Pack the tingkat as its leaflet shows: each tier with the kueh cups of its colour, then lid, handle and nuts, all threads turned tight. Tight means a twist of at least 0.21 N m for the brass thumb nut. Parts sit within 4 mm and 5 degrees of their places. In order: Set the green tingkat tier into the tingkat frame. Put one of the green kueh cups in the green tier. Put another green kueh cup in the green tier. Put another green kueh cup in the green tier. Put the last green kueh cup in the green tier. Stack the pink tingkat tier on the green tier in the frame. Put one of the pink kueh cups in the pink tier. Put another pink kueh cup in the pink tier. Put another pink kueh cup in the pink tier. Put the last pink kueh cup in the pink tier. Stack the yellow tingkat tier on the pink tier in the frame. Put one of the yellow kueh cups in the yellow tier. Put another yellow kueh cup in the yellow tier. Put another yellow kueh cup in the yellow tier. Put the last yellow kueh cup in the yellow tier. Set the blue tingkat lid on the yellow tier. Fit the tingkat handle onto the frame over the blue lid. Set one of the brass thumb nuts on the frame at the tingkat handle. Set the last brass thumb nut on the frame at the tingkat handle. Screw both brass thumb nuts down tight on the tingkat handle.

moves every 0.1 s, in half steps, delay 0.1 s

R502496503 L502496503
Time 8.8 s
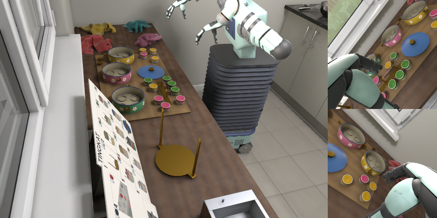C538 R525627631500600500401500488081t513490603i518589604m503590605e564563705 L560630553500600500599500512081t513510603i518411604m503410605e637617516

R504490502 L504488502
R505472503498500501500e497488502 L505472503e507474502
R505454503e497474505 L505456503500500503500e512450503
R505446503e498466501 L505446503e515438503
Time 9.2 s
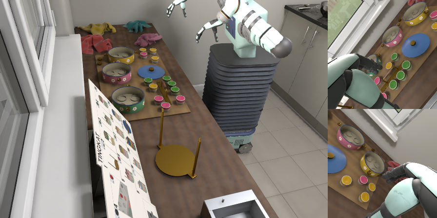C538 R525623631499600500401499488081t513490603i518589604m503590605e564562706 L560626553500600500599500512081t513510603i518411604m503410605e637615516

R505452503e499470498 L505450503e511438504
R500462503e498474497 L501460502e508442504
R496476501e493476495 L496474501499500498500e508450504
R493494501e491492495 L496490501499500498500e503470500
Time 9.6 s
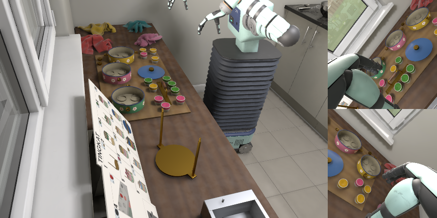C538 R526613631499600500401499488081t513490603i518589604m503590605e565554706 L561616553499600500599501513081t513510603i518411604m503410605e640602517

hold
R501500504500500500500
hold
R504494502500500500500
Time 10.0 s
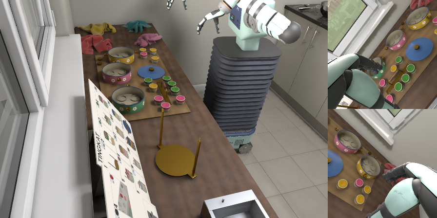C538 R525614631500600500401500488081t513490603i518589604m503590605e564553706 L560616553500600500599500512081t513510603i518411604m503410605e641598517

hold
B501503500
B502509501
B504516502
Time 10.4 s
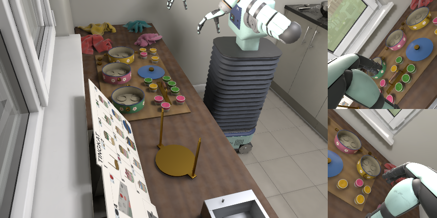C538 R525613630500600499401500488081t513490603i518589604m503590605e564553705 L560616553500600499599500512081t513510603i518411604m503410605e641598517

B506523503
B507529504
B508535505
B510540505
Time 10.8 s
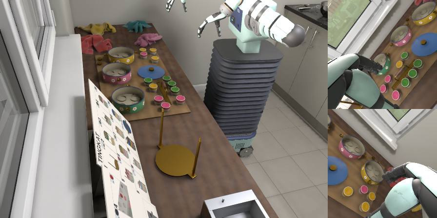C538 R524613617500600500401500487081t513490603i518589604m503590605e562553695 L560616541500600499599500514081t513510603i518411604m503410605e641598507

B512546506
B512550507
B513554507
B514558507
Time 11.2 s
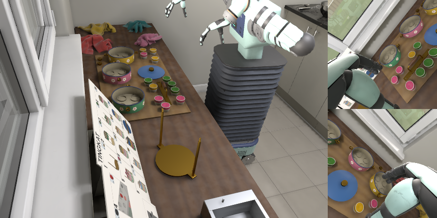C538 R522613594500600500401500485081t513490603i518589604m503590605e559553673 L559616518500600499599500515081t513510603i518411604m503410605e641598486

B515562508
B516565509
B517567509
B517568509
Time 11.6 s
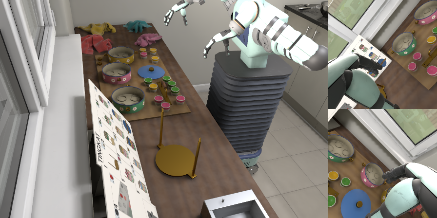C538 R521613562500600500402500482081t513490603i518589604m503590605e555553643 L560616487500600499598500518081t513510603i518411604m503410605e642598459

B517569509
B517569509
B517569509
L502496503500500500500 B516567508
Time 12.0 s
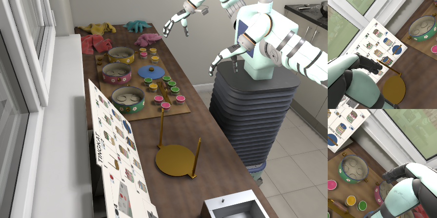C538 R520613527500600500402500479081t513490603i518589604m503590605e552553609 L561616453500600500598500521081t513510603i518411604m503410605e644598427

B516566508
B515564508
B515560508
B514556508
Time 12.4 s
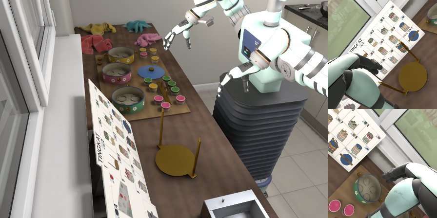C538 R520613494500600500403500477081t513490603i518589604m503590605e550552577 L563616421500600500597500523081t513510603i518411604m503410605e647598397

B513553507
B512549506
B511543506
B509537505
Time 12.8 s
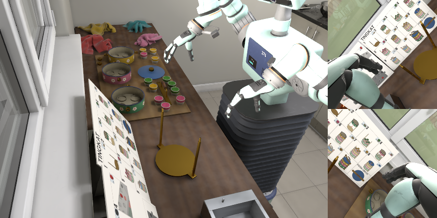C538 R520613468500600500403500475081t513490603i518589604m503590605e549552551 L565616396500600500597500525081t513510603i518411604m503410605e649598373

B508532504
R502496509 B506526503
B505520503
B503513502
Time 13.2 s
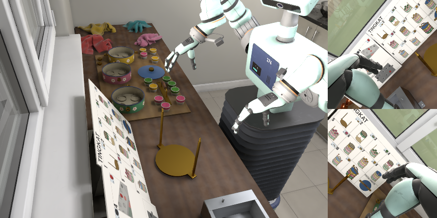C538 R521613453500600500403500474081t513490603i518589604m503590605e549552535 L567616382500600500596500526081t513510603i518411604m503410605e651598359

B502506501
hold
hold
hold
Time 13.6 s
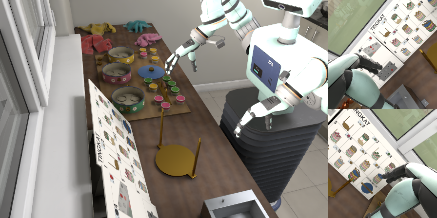C538 R521613451500600500404500474081t513490603i518589604m503590605e549552531 L567616379500600500596500527081t513510603i518411604m503410605e652598355

hold
hold
hold
hold
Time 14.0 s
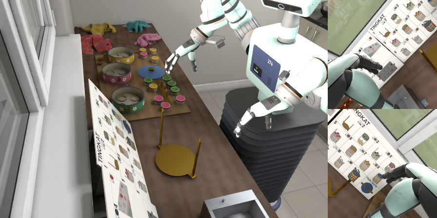C538 R521613450500600500404500474081t513490603i518589604m503590605e549553531 L567616379500600500596500527081t513510603i518411604m503410605e652598355

hold
L505496503500506500500t500497501i500503501m500503500
L512496499498512501500t500492501i500509501m500509500
L518498494500518503500t500488501i500511501m500512500
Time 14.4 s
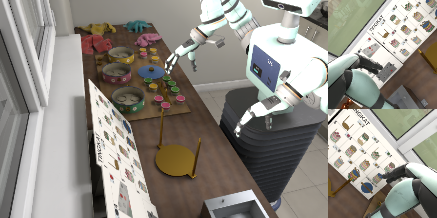C538 R521613451500600500404500474081t513490603i518589604m503590605e549553531 L567616379500600500597500524081t513509604i518413605m503412605e652599355

L522498493500524503500t500488500i500512500m500512500
L525500493500528503500t500489500i500511500m500512500
L526500495500532503500t500489500i500511500m500512500
L528504493500532503500t500495500i500502500m500501500
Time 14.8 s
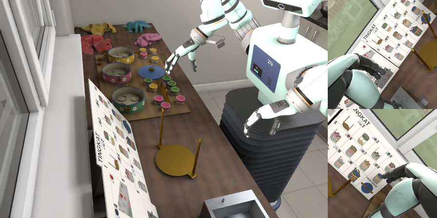C538 R521613451500600500404500474081t513490603i518589604m503590605e549553531 L572616377497600500600503505054t513494605i518428606m504427605e655609354

L528508493500532503500t501483498i500509499m500504499
L528510491500534503500t500497500i500504500m500504500
L528514491501534504500t500498500
L527520492501532504500t500495500i500505500m500502500
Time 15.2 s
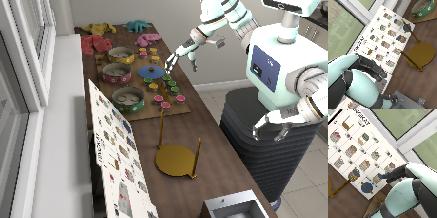C538 R521613451500600500404500474081t513490603i518589604m503590605e549553531 L578619374495600501598506479037t513484604i518436605m504433605e658620355

L527526492500532503500t500501500i500500499m500501500
L525528493500528500500i500499500m500501500
L522528496501524502500
L518522496501518502500
